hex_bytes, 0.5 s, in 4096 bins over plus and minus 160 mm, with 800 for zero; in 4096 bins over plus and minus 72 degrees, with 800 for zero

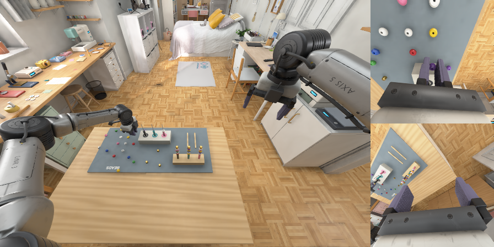R 256 271 308, 0 100 0, 85 0 -53, 94. L -334 631 484, 0 100 0, 16 0 99, 15. Base. Camera 702, 0 75 66, 100 0 0

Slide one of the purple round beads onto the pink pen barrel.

8008008008008008000005E18342E87FF800718E1B800800800
